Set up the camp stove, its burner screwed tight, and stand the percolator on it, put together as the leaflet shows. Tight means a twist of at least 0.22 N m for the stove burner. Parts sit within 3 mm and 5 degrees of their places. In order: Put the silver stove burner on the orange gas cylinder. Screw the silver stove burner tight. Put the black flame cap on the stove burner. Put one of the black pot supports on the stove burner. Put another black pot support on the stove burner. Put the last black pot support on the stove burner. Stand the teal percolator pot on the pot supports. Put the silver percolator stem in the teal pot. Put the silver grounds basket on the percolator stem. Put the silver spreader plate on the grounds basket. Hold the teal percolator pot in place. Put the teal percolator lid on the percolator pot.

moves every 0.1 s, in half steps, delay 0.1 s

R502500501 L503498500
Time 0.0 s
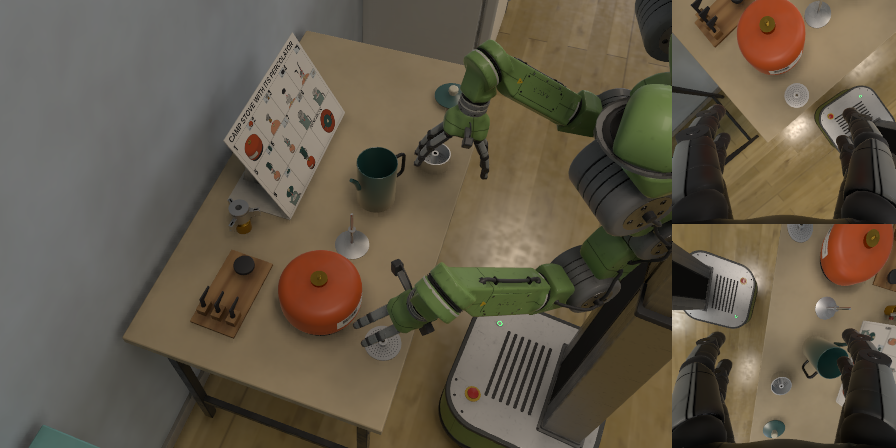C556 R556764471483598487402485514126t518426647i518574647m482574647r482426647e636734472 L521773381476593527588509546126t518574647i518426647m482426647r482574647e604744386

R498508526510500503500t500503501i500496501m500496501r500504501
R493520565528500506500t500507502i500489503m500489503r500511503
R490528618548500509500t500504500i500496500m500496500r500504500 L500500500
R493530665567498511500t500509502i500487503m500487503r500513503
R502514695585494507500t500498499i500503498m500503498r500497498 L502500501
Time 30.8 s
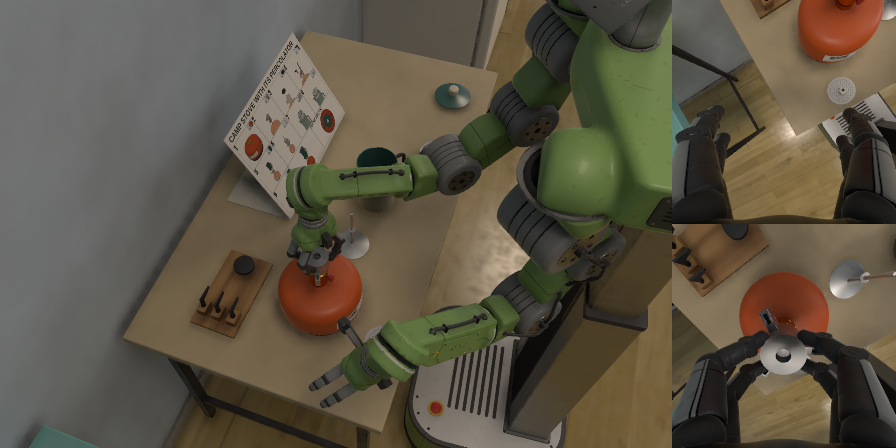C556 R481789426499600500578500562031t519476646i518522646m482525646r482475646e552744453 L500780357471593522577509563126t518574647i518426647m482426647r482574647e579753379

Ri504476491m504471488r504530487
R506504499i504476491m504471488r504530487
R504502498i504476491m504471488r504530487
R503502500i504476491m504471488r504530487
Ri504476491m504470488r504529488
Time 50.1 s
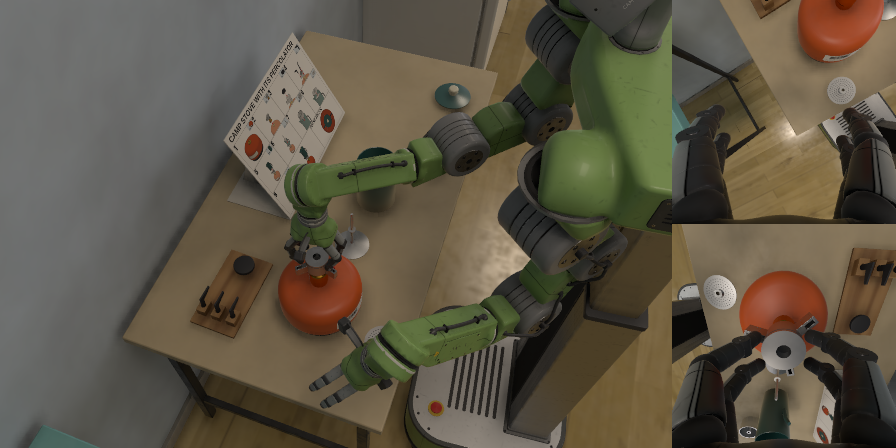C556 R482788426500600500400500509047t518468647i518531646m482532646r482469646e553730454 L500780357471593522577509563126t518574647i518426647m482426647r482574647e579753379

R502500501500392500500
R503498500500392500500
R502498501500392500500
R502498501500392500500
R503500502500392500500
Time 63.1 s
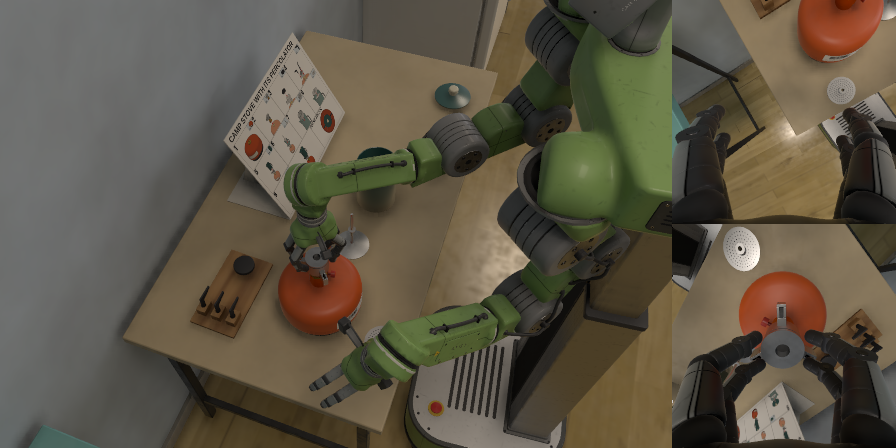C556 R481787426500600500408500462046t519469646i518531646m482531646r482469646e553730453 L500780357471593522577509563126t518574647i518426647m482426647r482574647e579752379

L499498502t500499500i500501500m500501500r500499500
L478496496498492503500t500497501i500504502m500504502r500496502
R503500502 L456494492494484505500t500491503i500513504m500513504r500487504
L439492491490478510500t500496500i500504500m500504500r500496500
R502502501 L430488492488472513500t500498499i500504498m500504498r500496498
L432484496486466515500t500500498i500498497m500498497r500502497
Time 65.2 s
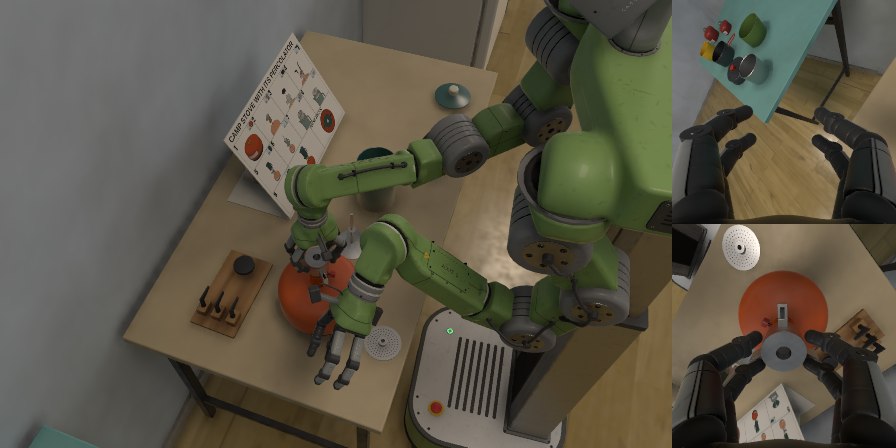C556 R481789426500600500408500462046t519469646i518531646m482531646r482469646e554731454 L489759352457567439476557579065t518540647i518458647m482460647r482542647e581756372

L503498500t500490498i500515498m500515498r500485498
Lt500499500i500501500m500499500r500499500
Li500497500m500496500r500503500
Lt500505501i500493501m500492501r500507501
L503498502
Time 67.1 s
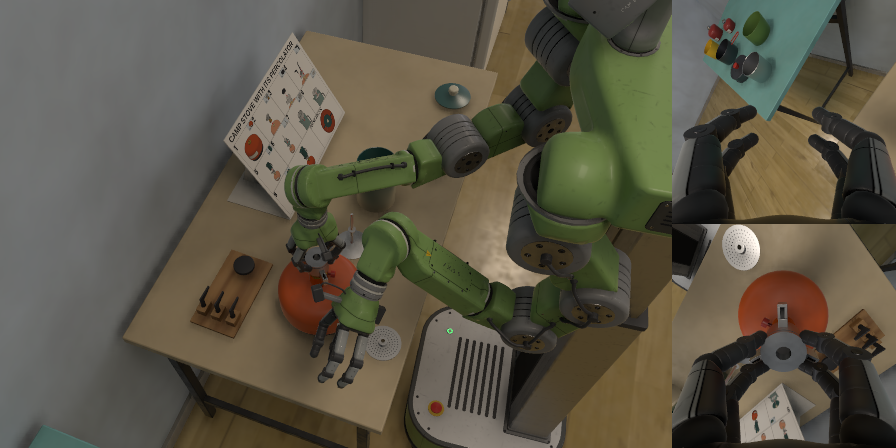C556 R481789426500600500407500462033t519475645i518524645m482522645r482477645e553730454 L490759352458567439477557579061t518539647i518461647m482461647r482539647e581756372

R503498500502564501500t499520492i500470487m500471487r500530487
R503498500500592500500t499521492i500468486m500470486r500531486
R503498500500610500500t499523491i500466485m500468485r500533485
R503498500500614500500t499525490i500463482m500465482r500537482e500488500
R503498500499614502500r500536482
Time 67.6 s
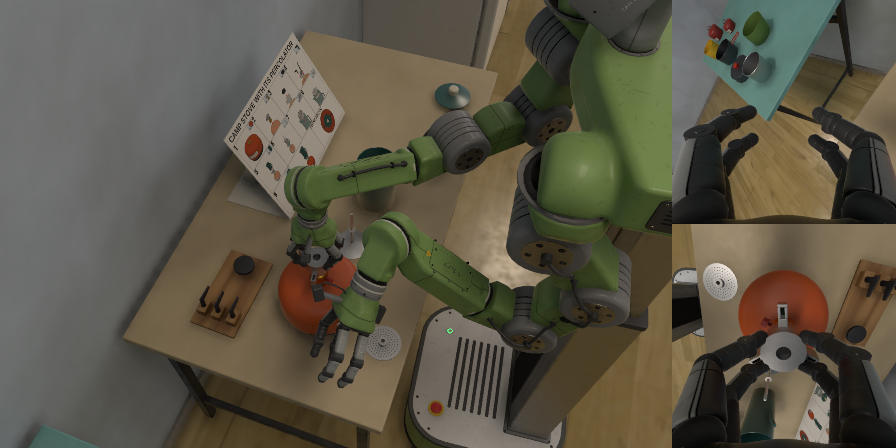C556 R481789426500600501407500536033t519475645i518524645m482522645r482477645e553727453 L490759352458567439477557579061t518539647i518461647m482461647r482539647e581756372

R501498498499616502500
R500498500500616500500i500464483m500465483r500535483
R500498500500616500500
R500498500499604502500e500496500 Le500498500
R500498500499586502500e500504500
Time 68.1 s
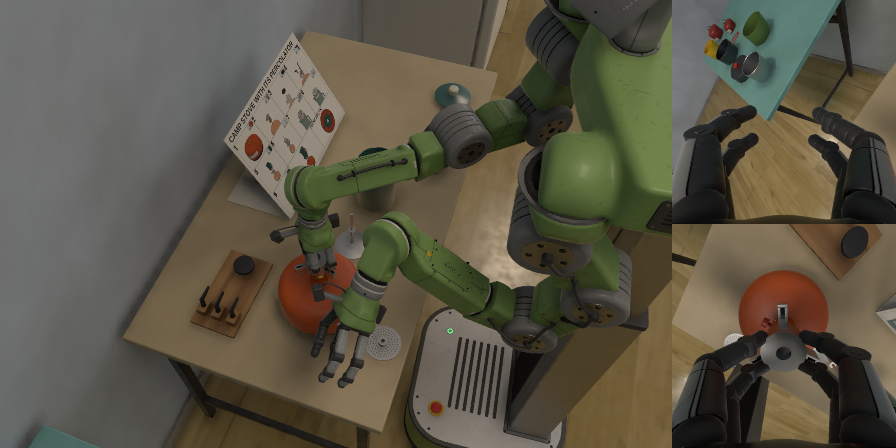C556 R482789426500600500486500599033t519475645i518524645m482522645r482477645e554723453 L490759352457567439477557579061t518539647i518461647m482461647r482539647e581756372

R500498500500558500500t499524490m500467484
R500498500500528500500
hold
hold
Rt499518493i500472489m500473489r500527489
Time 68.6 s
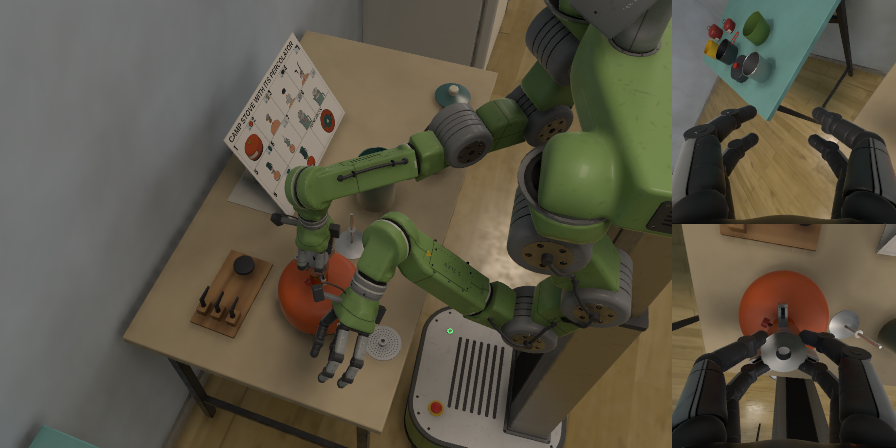C556 R482789426500600500521500598033t519475645i518524646m482522645r482477645e554723453 L490759352458567439477557579061t518539647i518461647m482461647r482539647e581755372

Rt500506498i500490497m500490497r500510497
Rt500499500i500501500m500501500r500499500
Rt500499500m500501500r500499500
Rt500499500i500501500m500501500r500499500
Rt500498500i500501500m500501500r500498500
Rt500497500i500502500m500502500r500497500
Ri500502500m500502500
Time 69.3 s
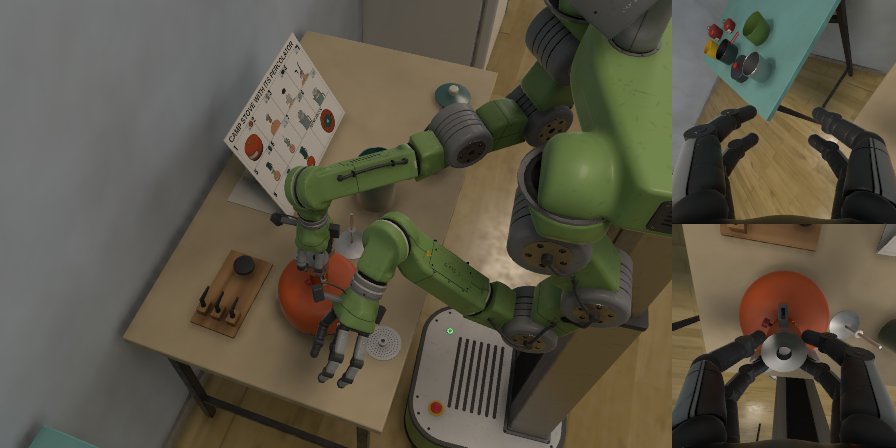C556 R482789426500600500521500598040t519472645i518528646m482526646r482473646e553723453 L490759352458567439477557579061t518539647i518461647m482461647r482539647e581755372

Rt500499500i500502500
R502498501t500501500i500501500
R502496501500496500500
R502492501500474500500
R502490501500448500500r500501500
R502492501502420501500m500499499e500516500 Le500498500
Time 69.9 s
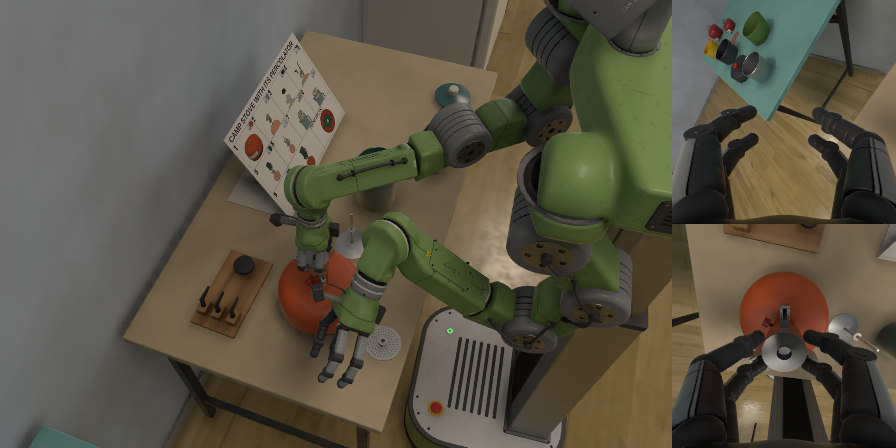C556 R481788426500600500508500600042t519472645i518530646m482528646r482472646e553723453 L490759352458567439477557579061t518539647i518461647m482461647r482539647e581755372

R502496501502396501500e500522500 Le500496500
R502500501500384500500m500501500r500499500 Le493504502
R502498501500382500500m500502501
R502500501500382500500 L502498501
R502500501501382498500m500501500
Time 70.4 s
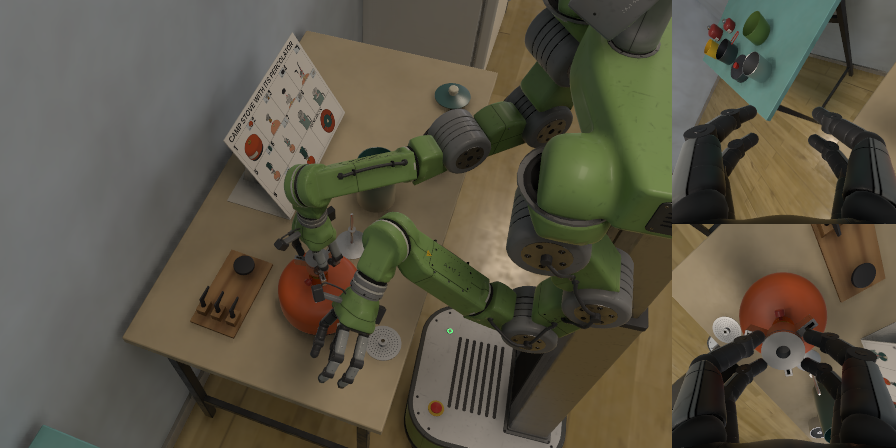C556 R481788426499600500421499562042t519472645i518530646m482529646r482471646e554728453 L490759352458567439477557579061t518539647i518461647m482461647r482539647e581755372

R502498501500382500500t500499500i500501500m500501500r500499500
R503498502500382500500t499498500
R503500502500382500500
R502498501502382501500t499499501
R503498500502382501500t500499501i500501501m500501501r500499501
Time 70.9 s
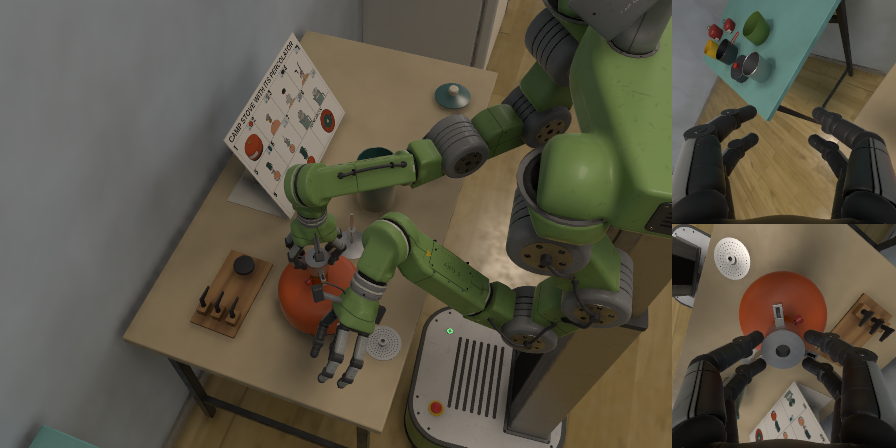C556 R481788426500600500409500458044t519470646i518530646m482530646r482470646e553732453 L490759352458567439477557579061t518539647i518461647m482461647r482539647e581755372

R503500500501382498500
R502500501501382498500m500501500
R502498501500382500500m500501500
R503498500500382500500
R503498502500382500500
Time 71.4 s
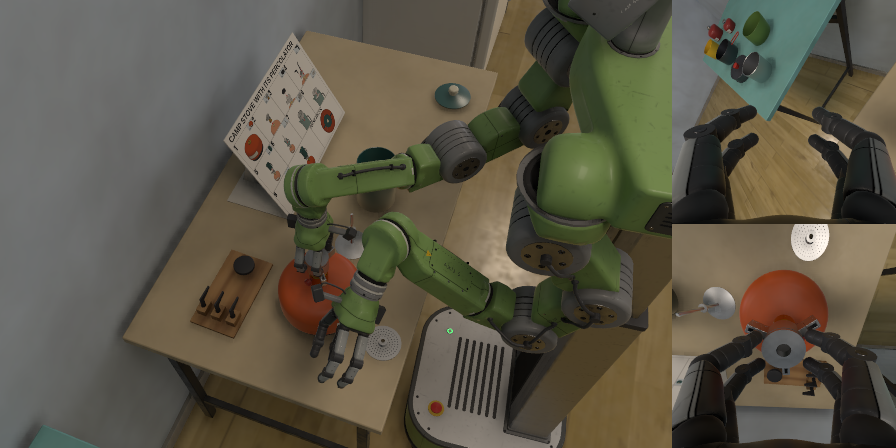C556 R481788426500600500495500400046t519469646i518531647m482531646r482469647e553735453 L490759352458567439477557579061t518539647i518461647m482461647r482539647e581755372

R502498501500382500500
R502500501502382501500
R502500501502382501500
R504500501500386500500
R503502500500402500500
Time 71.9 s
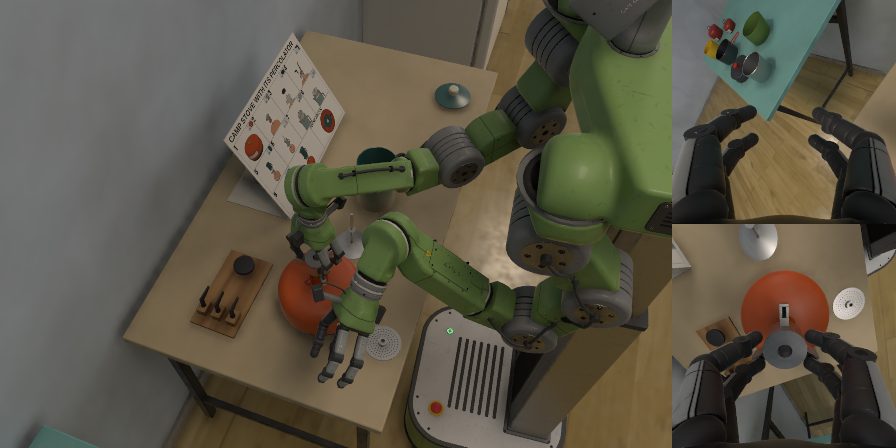C556 R481788426500600500586500450046t519469646i518531647m482531647r482469647e552739453 L490759352458567439477557579061t518539647i518461647m482461647r482539647e581755372

R502506501502424501500t500502500i500497500m500497500r500503500
R502504501500456500500t500505500i500495500m500495500r500506500
Ri500495500
Rt500505500i500495500m500495500r500506500
Rt500502500i500496499m500496499r500504499
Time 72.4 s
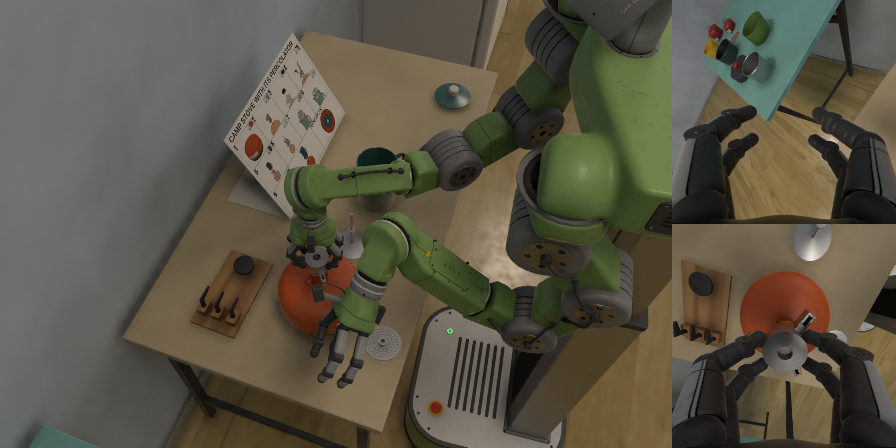C556 R481789426500600500600500494039t519473646i518528647m482528647r482473647e552740453 L490759352458567439477557579061t518539647i518461647m482461647r482539647e581755372

Rt500512496i500480493m500481494r500519493
Rt500523491i500466485m500467486r500532485
Rt500525489i500463483m500463483r500536483
R502496501500504500500t500523490i500465484m500465484r500533484
R502496501500524500500t499522491i500466485m500466485r500532485
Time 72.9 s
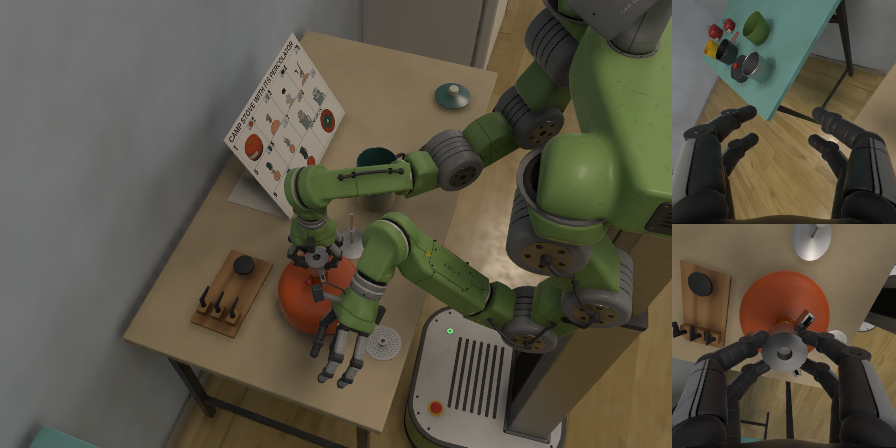C556 R481789426500600500600500493032t519477645i518525646m482525646r482477646e552740453 L490759352458567439477557579061t518539647i518461647m482461647r482539647e581755372

R502496501499548502500t499521492i500468486m500468486r500531486
R502496501499580502500t499520492m500468487r500530487
R502496501500604500500i500469487m500469487
R502496501500614500500r500529487
R502496501500616500500
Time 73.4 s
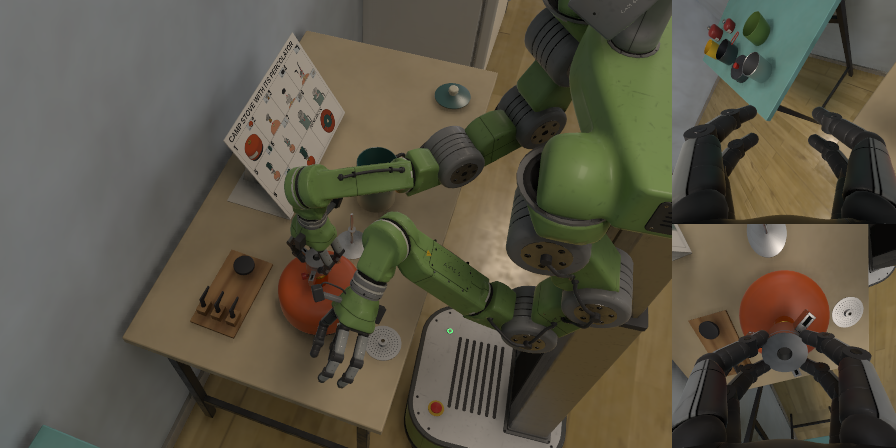C556 R481789426500600500568500426032t519477645i518525646m482525646r482477646e553738453 L490759352458567439477557579061t518539647i518461647m482461647r482539647e581755372

R502496501500616500500
R502496501499616502500
R500496500499616502500
R500496500500616500500
R500496500500616500500
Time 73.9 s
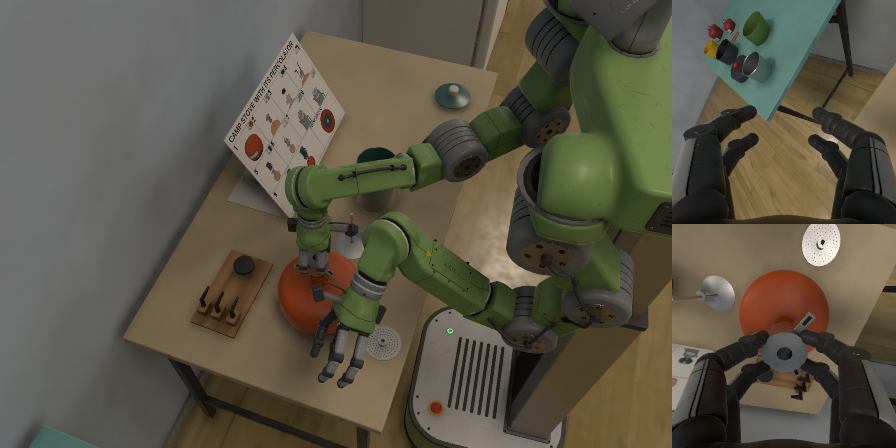C556 R481789426500600500467500405032t519476645i518525646m482525646r482477646e553733453 L490759352457567439477557579061t518539647i518461647m482461647r482539647e581755372

R500496500499616502500
R500496500499616502500
R500496500499616502500
R500496500500616500500
R500496500500616500500
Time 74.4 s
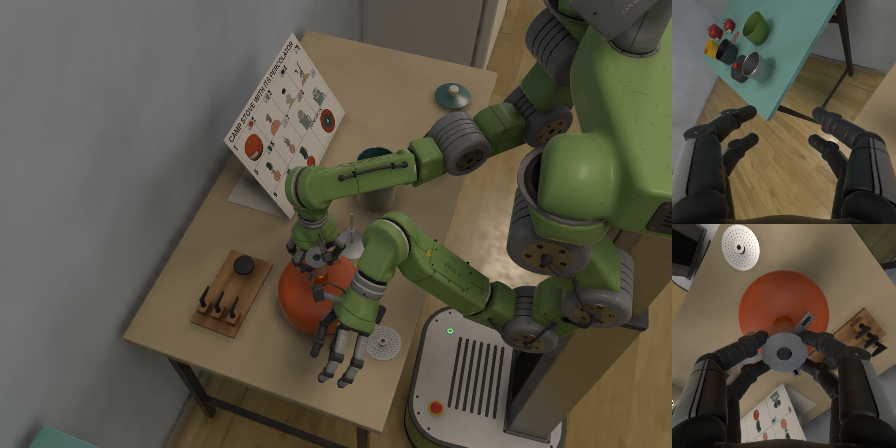C556 R482789426500600500401500483032t519476645i518524646m482525646r482477646e553728453 L490759352458567439477557579061t518539647i518461647m482461647r482539647e581755372

R500496500499616502500
R500496500499616502500
R499496502499616502500
R499496502499612502500
R499496502500596500500
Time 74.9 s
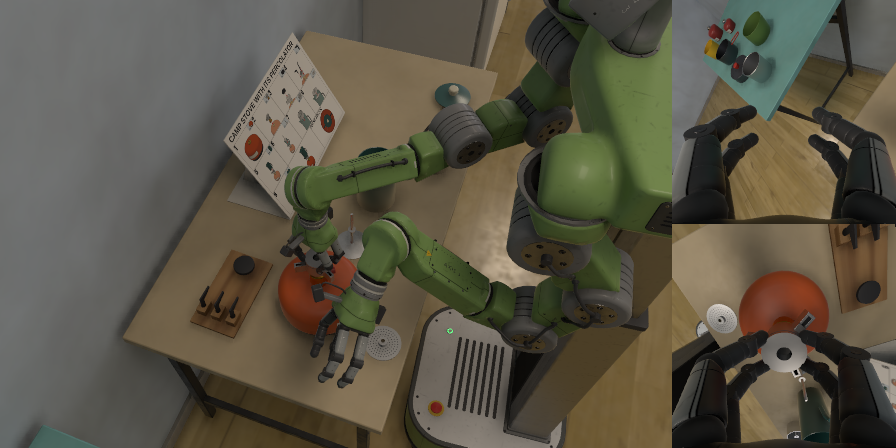C556 R482789426500600500437500578032t519476645i518524646m482525646r482477646e553722453 L490759352458567439477557579061t518539647i518461647m482461647r482539647e581755372

R499496502500576500500
R499496502499544502500
hold
hold
R500498500502506501500
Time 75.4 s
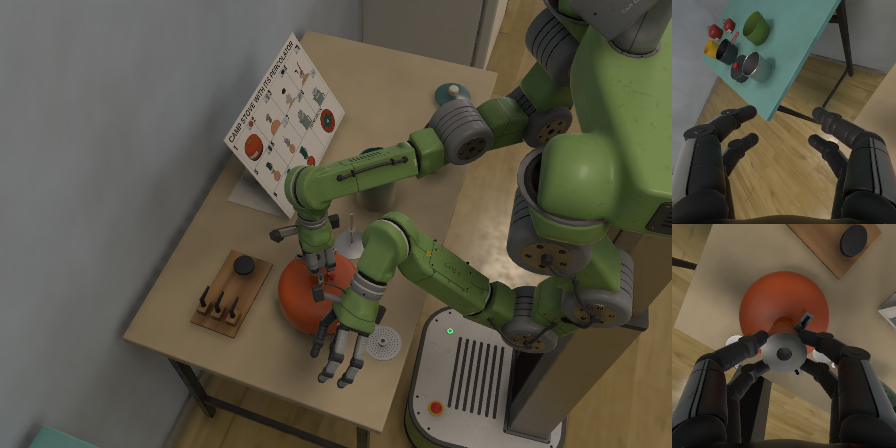C556 R482789426500600500468500595031t519476645i518524646m482525646r482477646e553720453 L490759352458567439477557579061t518539647i518461647m482461647r482539647e581755372

R500500500502510501500e500506497
R500500500500512500500i501471487m501469487r501530487
R502500501500512500500e500512500 Le497500500
R502500501500512500500i501471488m501470487r501529488
R502500501500512500500
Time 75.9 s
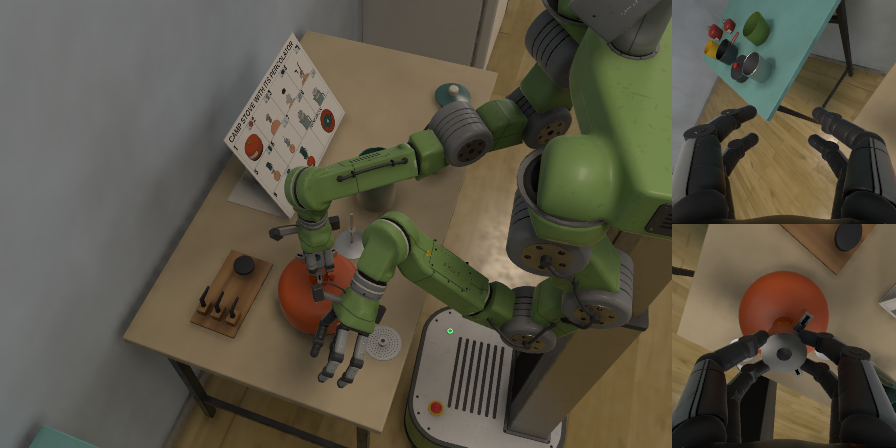C556 R482789426500600500477500597031t519476645i518524646m482525646r482477646e553722453 L490759352458567439477557579061t518539647i518461647m482461647r482539647e581756372

R502500501500512500500
R502500501502512501500
R502500501502512501500
R502500501500512500500
R502500501499512502500
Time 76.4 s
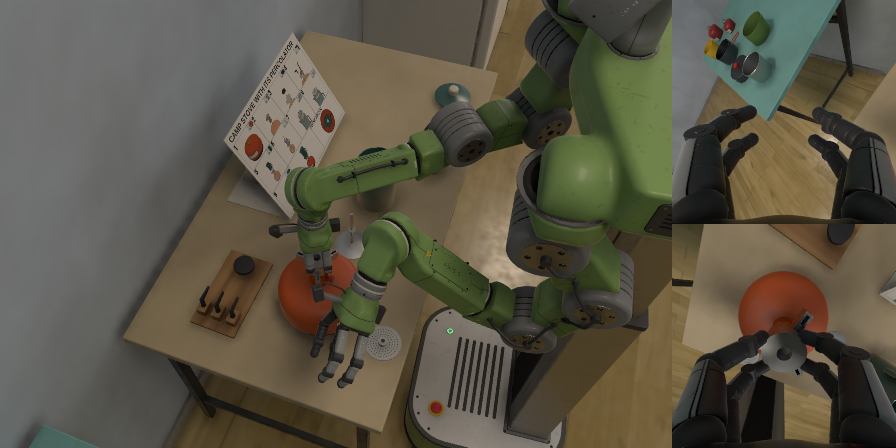C556 R482789426500600501486499599031t519476645i518524646m482525646r482477646e553722453 L490759352458567439477557579061t518539647i518461647m482461647r482539647e581756372

R500500500499514502500
R500500500500514500500i501471488m501470487r501529488
R502498501500500500500i501472488m501470487r501529488
Ri501472488m501470488r501529488
Rt499519493i501471488m501471488r501529488
